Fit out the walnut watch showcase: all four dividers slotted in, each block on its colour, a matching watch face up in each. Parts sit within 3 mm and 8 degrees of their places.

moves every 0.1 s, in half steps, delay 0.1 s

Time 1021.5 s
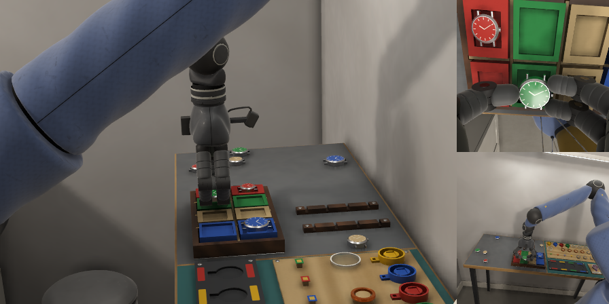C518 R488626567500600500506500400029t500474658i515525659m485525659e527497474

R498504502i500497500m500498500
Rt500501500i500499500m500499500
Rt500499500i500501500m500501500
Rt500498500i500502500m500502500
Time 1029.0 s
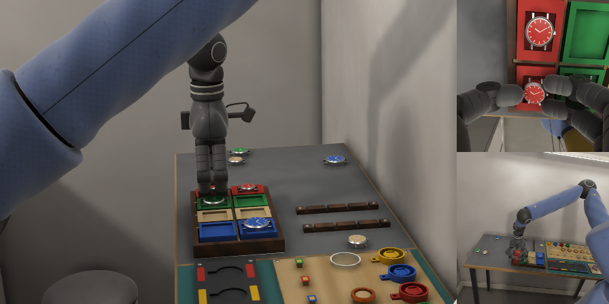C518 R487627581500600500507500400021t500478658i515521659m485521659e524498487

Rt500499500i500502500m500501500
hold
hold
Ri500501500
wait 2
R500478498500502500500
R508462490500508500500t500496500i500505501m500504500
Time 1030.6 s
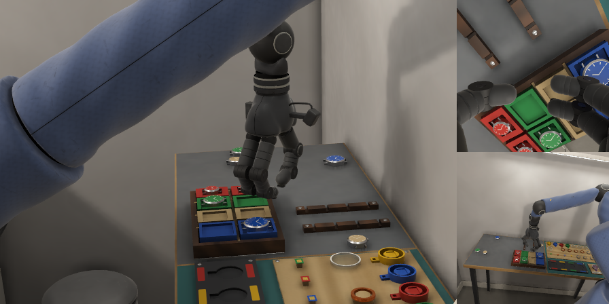C518 R517620558499600500439500421036t500470659i515528660m485528660e533502454

R594500431500566498500e515530422
R592508431500564498500e514534431
R579524442498556498500e515538447
R561538455498544498500e516540465
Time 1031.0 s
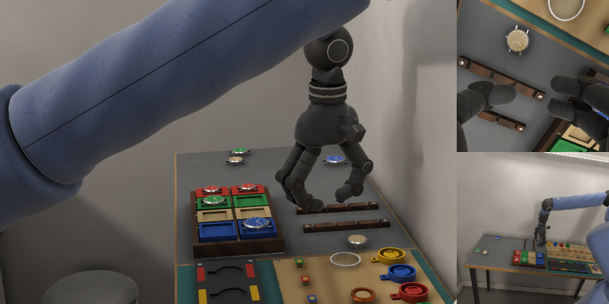C518 R538621542499600501408499460036t500470659i515528660m485528660e536508436

R536538473497526496500e513530483
R514532487500510498500e510522498
R502518498500502498500e506514501
hold
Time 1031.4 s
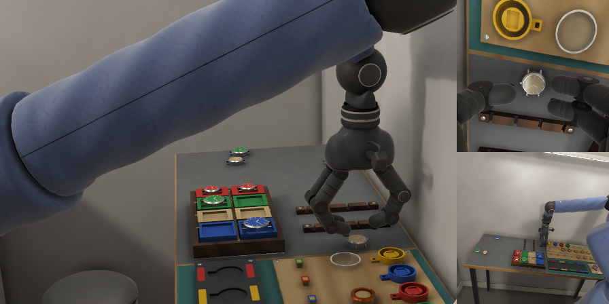C518 R548630535499600500402499482036t500470659i515528660m485528660e538515431

hold
hold
hold
hold
R496508501
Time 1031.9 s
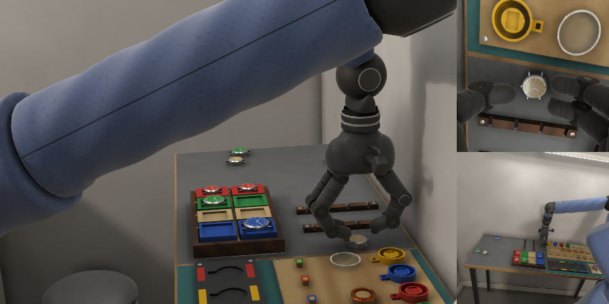C518 R548630535500600500402500482036t500470659i515528660m485528660e539515431

R496520501
R498522500
R498516500t500503500i500497501m500497501
R498508500t500502499i500499500m500499500
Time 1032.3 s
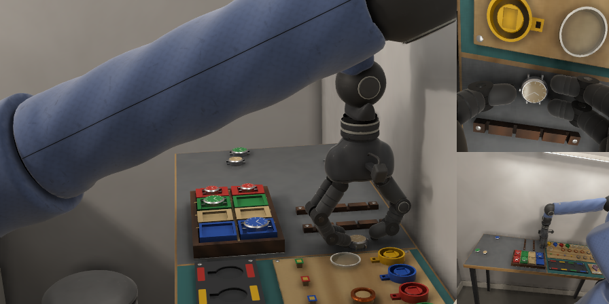C518 R548634535500600500402500482036t500470659i515528660m485528660e540517432

R498502500t500503500i500497500m500497500
Rt500501499i500499499m500499499
Rt500503499i500498499m500498499
Rt500504498i500497499m500497499
Ri500497499m500497499
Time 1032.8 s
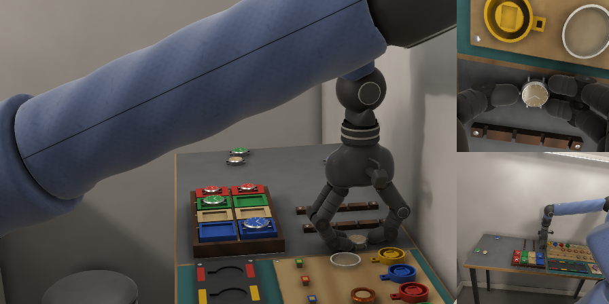C518 R548636535500600500402500482030t500473658i515526659m485526659e540518432

Rt500501501i500498501m500498501
Rt500497502i500496501m500501501
Rt500499501i500501501m500501501
Rt500501499i500500499m500499499
Ri500500499m500498499
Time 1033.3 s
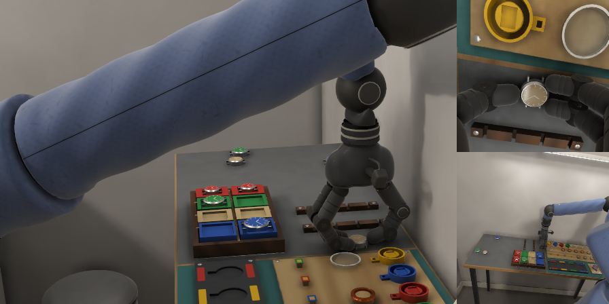C518 R548636535500600500402500482027t500474658i515523660m485524660e540518432

Rt500502500
Rt500502500i500499500m500498500
hold
hold
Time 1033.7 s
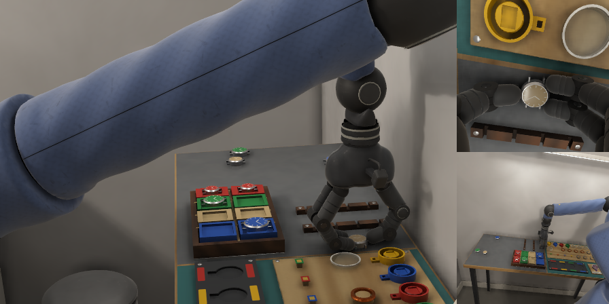C518 R548636535500600500402500482026t500475658i515523659m485524660e540518432

R496474501500502500500t500502499i500498499m500498499
R492450501500504500500
R475430506500518500500t500503499m500497499
R453424512500538500500i500498500e484468503
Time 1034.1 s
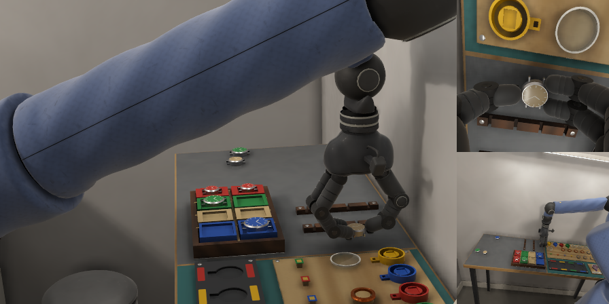C518 R547629536500600500401500485025t500476658i515522659m485523660e539516431

R432444520500554500500e488472512
R419472522498564500500t500503499m500497499e496488523
R415488523498568500500t500504498i500497499m500496499e503498528
R415494523498568502500e503500530
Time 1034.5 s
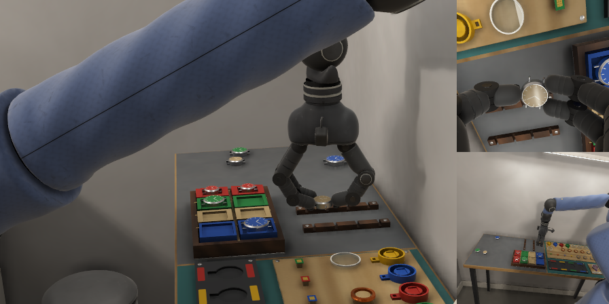C518 R530619541501600500406501533024t500476658i515522659m485523660e536510435

R415496523500570502500e504500532
R415498523500570502500t500504499i500497499m500496499e502500534
R413498525500568502500e503498538
R413500523500568502500e501500542
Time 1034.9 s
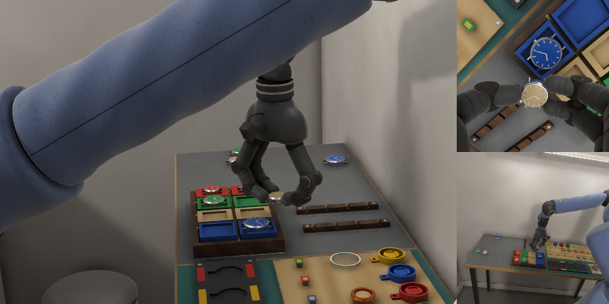C518 R514619545501600500431501572024t500476658i515522659m485523660e536508441

R415500523500570502500e502502544
R417502525500568502500e492484546
R419508524500564502500e480468548
R436514517500552502500e487482541
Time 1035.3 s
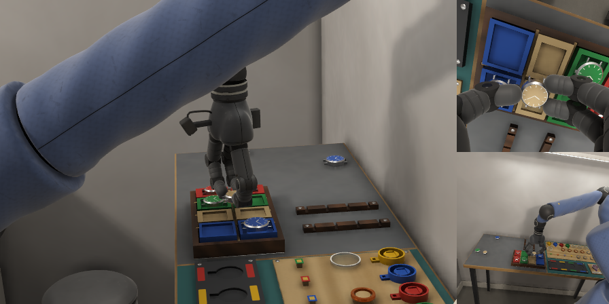C518 R496620550501600500475500597024t500476658i515522659m485523660e535505452

R465522508500528502500e504508522
R490524502
R498514500
hold
